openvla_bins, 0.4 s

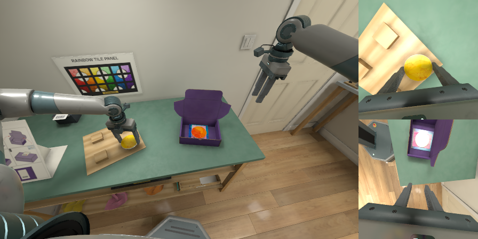R 364 -107 594, 0 70 72, 8 -71 70, 44. L -287 123 733, 0 70 72, 100 6 -6, 95. Base. Head 9 46. Camera 655, 0 -69 -72

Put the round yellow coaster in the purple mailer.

128 128 128 128 128 128 87 182 94 112 128 128 128 173 128 128 128 128 128
